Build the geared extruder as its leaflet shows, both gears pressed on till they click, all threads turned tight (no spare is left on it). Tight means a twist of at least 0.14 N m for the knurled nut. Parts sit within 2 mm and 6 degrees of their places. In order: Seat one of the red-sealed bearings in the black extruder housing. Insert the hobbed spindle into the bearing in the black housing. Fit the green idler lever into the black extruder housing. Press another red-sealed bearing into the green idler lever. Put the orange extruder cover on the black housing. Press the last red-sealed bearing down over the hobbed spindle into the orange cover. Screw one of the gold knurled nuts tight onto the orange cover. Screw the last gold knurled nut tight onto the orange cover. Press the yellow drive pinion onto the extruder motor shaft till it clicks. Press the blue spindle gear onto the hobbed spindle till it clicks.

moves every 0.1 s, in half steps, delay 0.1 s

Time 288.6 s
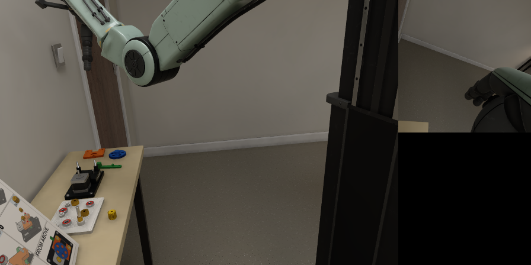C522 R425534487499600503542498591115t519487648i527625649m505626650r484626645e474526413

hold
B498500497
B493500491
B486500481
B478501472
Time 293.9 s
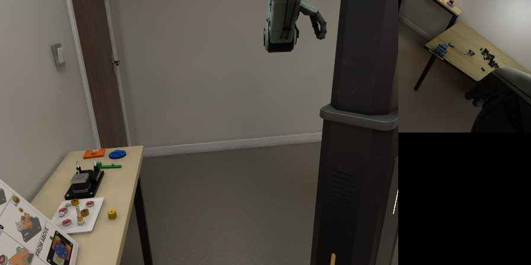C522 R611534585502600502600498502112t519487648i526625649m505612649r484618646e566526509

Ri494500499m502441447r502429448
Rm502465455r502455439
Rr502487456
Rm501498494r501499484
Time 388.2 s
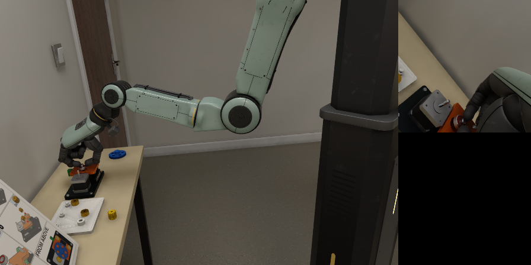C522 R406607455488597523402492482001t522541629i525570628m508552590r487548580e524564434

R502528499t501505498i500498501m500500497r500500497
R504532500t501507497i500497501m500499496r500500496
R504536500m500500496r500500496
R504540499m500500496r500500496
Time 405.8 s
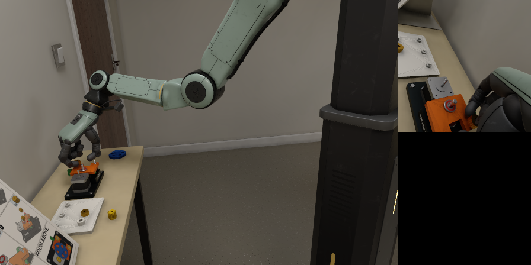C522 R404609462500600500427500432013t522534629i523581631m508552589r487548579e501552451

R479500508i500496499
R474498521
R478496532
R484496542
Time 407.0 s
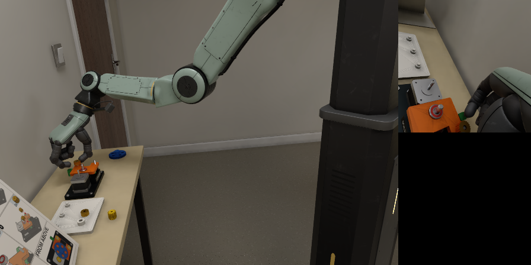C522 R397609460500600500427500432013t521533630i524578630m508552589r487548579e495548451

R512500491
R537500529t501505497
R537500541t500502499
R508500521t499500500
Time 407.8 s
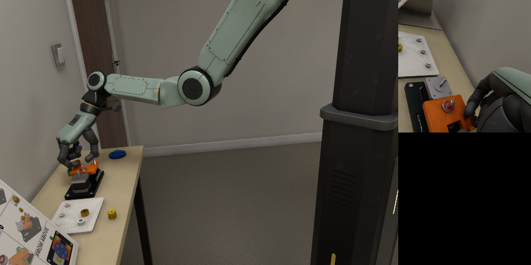C522 R401609462500600500428500431012t522535628i524580631m508552589r487548579e498550452

R483502517
R461502476i500492499
R465498460i500494499
R493498475i500499500
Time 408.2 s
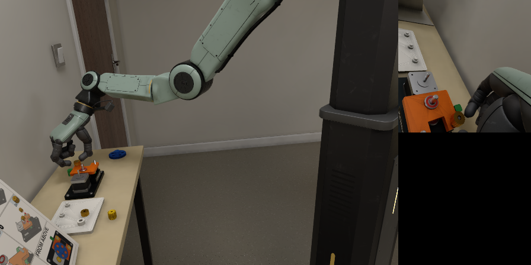C522 R394609462500600500427500432012t521533629i523577631m508552589r487548579e492545453

R515500488
R523502481t503503499i500502500
R515502473t504503498
R503502469t504503498
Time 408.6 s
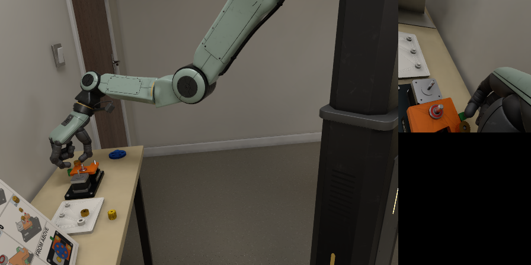C522 R398609459500600500427500432014t521532630i523578631m508552589r487548579e496549451

R512500491t503504498
R536500527
R537502540t499502499
R510500520t498499500
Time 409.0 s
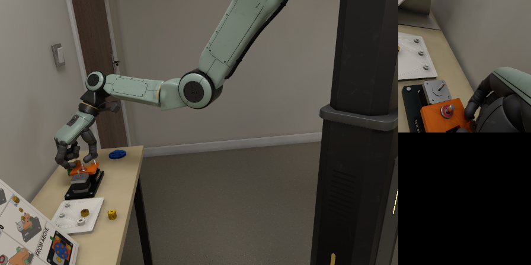C522 R403609461500600500427500432011t524536628i523580631m508552589r487548579e501552451

R485498510i500498499
R473498519t499499501
R475498531
R489498538
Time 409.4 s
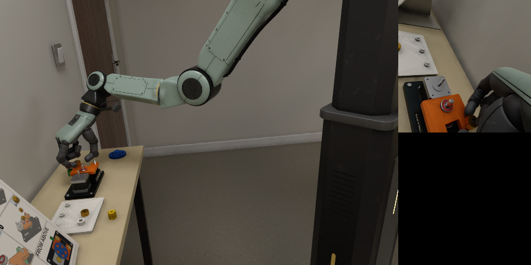C522 R400609463500600500428500431013t522535628i524582632m508552589r487548579e498550452

R487502511i500494498
R464500473i501492498
R465498458i500494498
R493498477i500499500
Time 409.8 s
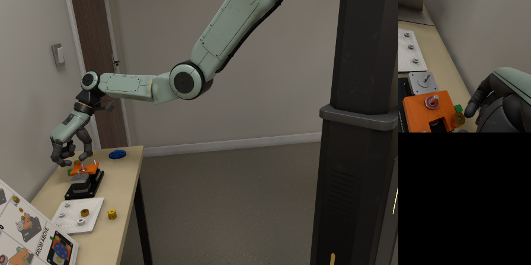C522 R394609462500600500427500432013t521532629i524576630m508552589r487548579e492545453

R515502488i500502500
R521502481t503503499i500502501
R517502472
R503502469t504503498
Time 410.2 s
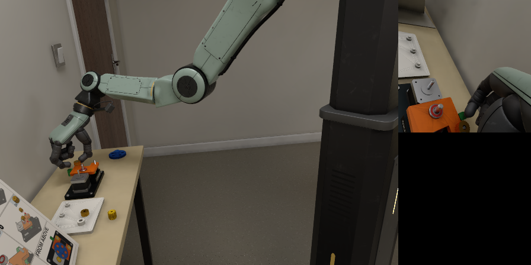C522 R397609460500600500427500432013t520533630i524578630m508552589r487548579e495548451

R512500491
R536502527t501505497
R537502540t500502499
R510500520t499499501
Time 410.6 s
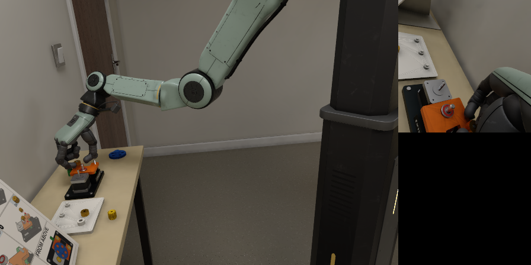C522 R402609461500600500427500432010t524536628i524578631m508552589r487548579e499551450

R485498510
R473498519i499498499
R475498531t499499500
R486498542
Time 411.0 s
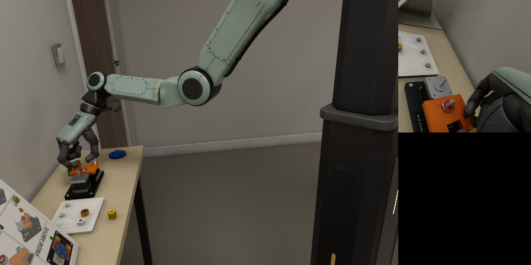C522 R400609463499600501428500431013t523535629i523582632m508552589r487548579e497548453

R486502514
R464500473i501492498
R465496458i500494498
R493498475i500499499
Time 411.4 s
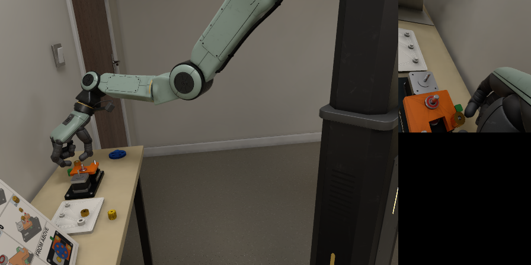C522 R395609463500600500427500432011t522534629i523577630m508552589r487548579e493546454

R513502489i500501500
R521504481t502503499
R515502473t503503499i500501501
R503502469
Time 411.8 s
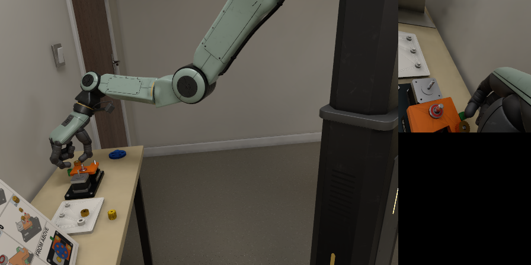C522 R398609459500600500427500432013t521533630i524577630m508552589r487548579e496549451

R501500485
R512502508t501505498
R515502522t500504498
R510500515t499501499
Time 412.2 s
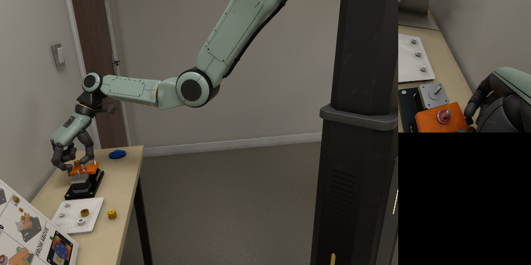C522 R399609459500600500427500432010t524536628i524578631m508552589r487548579e497550450

Rt499499500
Rt499498501
hold
R508500505
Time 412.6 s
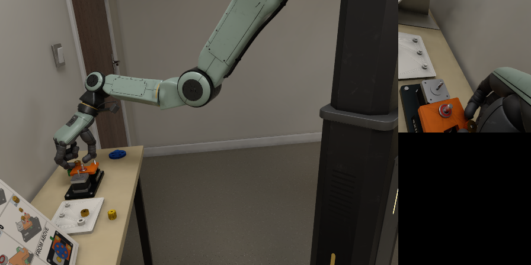C522 R400609460500600500427500432011t523535628i524578631m508552589r487548579e498550451

R526500518
R522500517
R498500507
R479500508i500497499
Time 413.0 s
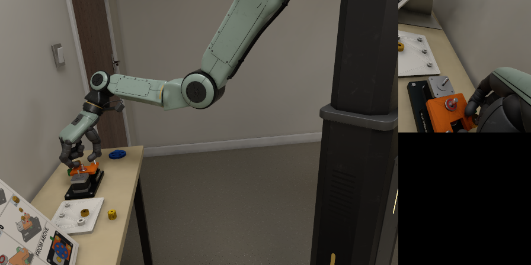C522 R403609462500600500427500432012t523535629i524579631m508552589r487548579e500551451

R473500519
R477498530i499500500
R489498538
R486502514
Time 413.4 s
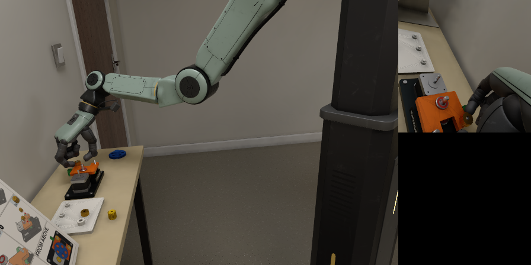C522 R399609464500600500427500431014t523535629i523583632m508552589r487548579e497548453

R463500476i501492497
R464498462500500500500i501494498
R492498479i500499500
R513500489i500501501
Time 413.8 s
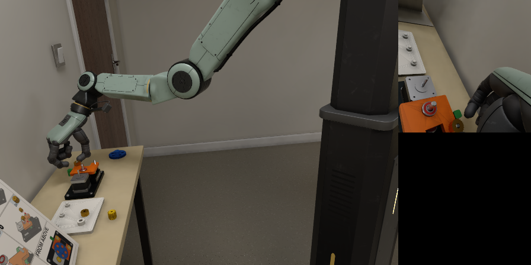C522 R394609462500600500427501432013t521532630i524576629m508552589r487548579e491545453

R520502480t502503499i500502501
R515502473t503503499
R505502468t503503498
R511500489t502504498
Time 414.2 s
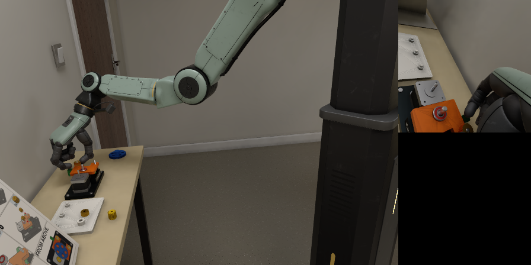C522 R398609458500600500427500432014t523532630i524578631m508552589r487548579e496549450

R536500527t500505497
R537500540t500502499
R510500520t499499501
R485500510
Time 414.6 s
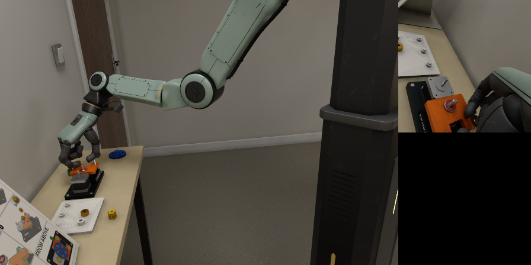C522 R403609462500600500427500431011t523536628i524580631m508552589r487548579e500551451

R475500518
R477498530i499499500
R489500538
R487502511i499494498
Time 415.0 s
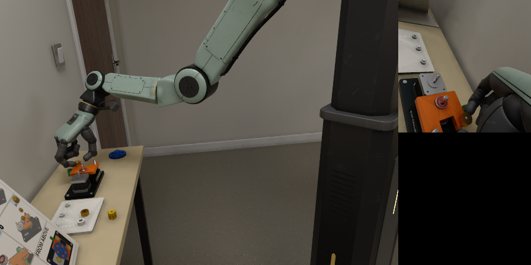C522 R399609464500600500427500431014t522535629i523583632m508552589r487548579e496548453

R464500473
R465498460i500494498
R491498478i500499500
R513502489i500501500
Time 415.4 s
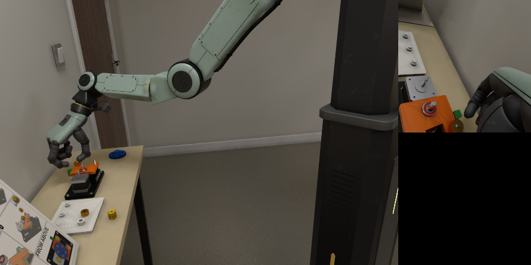C522 R394609462500600500427501432013t521532630i524576630m508552589r487548579e491545453

R521502481t502503498
R515502473t503503498
R503502469i500501500
R511502489
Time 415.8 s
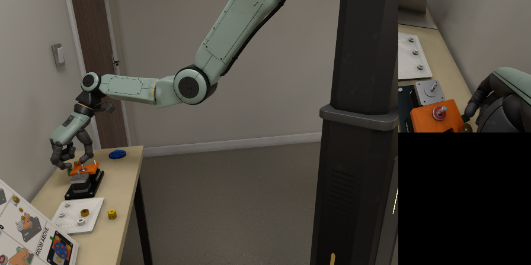C522 R398609458500600500427500432014t523532630i523578630m508552589r487548579e496549450

R535502525t500505497
R537502540t500502499
R510500520t499499501
R485498512i500498500
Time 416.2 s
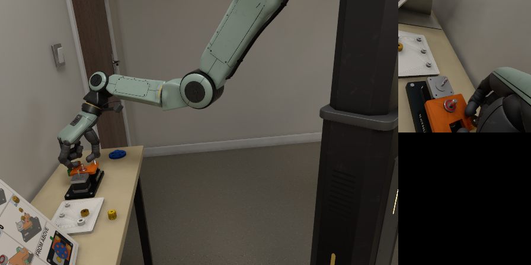C522 R403609461500600500427500431011t523536628i524580631m508552589r487548579e500551451

R476498520
R477498530i499498500
R491500538i499496499
R487502511i500494498
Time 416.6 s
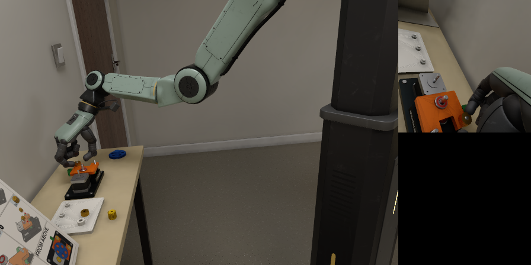C522 R399609464500600500427500431014t522535629i523583632m508552589r487548579e496548453

R463500471i501492497
R465498460i501494498
R491498478i500499500
R513502489i500502501
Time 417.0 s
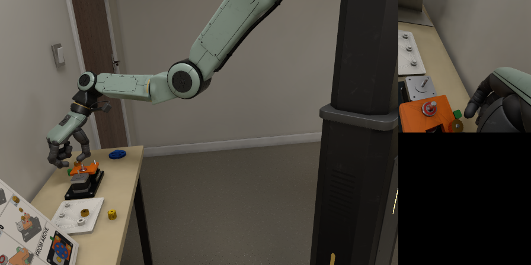C522 R394609462500600500427501432013t521531630i524576630m508552589r487548579e491545453

R521502481t502504499
R517502472
R505502468t504503498
R502502482
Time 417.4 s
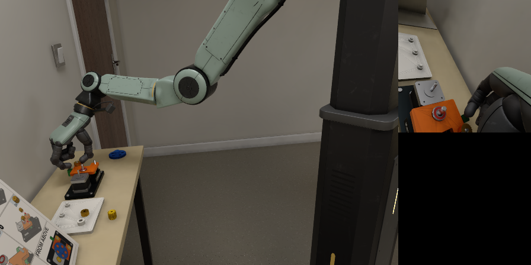C522 R398609458500600500427500432015t521531631i524578631m508552589r487548579e496549450

R510504505t503506497
R511502517500494500500t502505497
R505498518500484500500t501502499
R496498512500478500500t499499501
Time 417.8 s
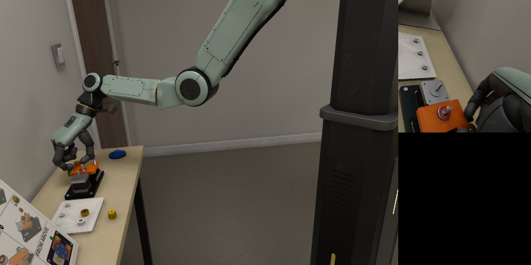C522 R399609459500600500430500429009t524537627i524578631m508552589r487548579e497549451

R495500508499476498500t498498501
R496500506499476498500
R496500501500478500500
R499500498500478500500
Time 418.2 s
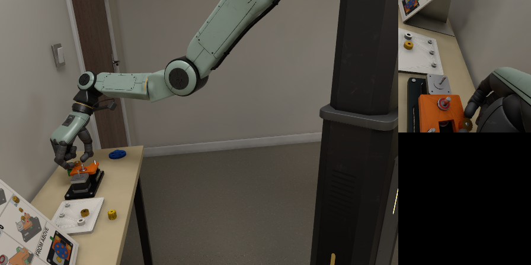C522 R398609461500600500444500417011t522535628i524578631m508552589r487548579e490543455

R501498497500476500500
R500498500500482500500
hold
hold
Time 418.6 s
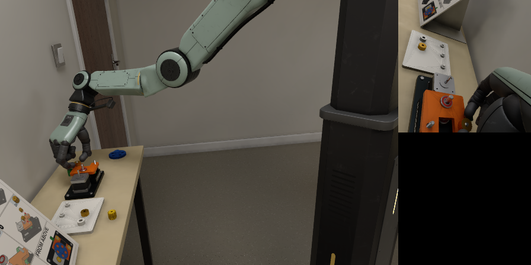C522 R398609461500600500457500410011t522535628i524578631m508552589r487548579e485537457

hold
Rt500502500i500498500
Rt500504500i500495500
hold
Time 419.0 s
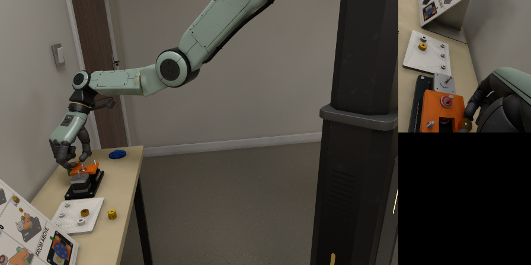C522 R398609461500600500456500410009t522536628i524577631m508552589r487548579e484537457

Rt500503500i501495500
Rt500498500i500499499
Rt501507496i502491495m500500498r500500498
Rt502516492i503484491m500500496r500500496
Rt502521489i504480488
Rm500500496r500500496
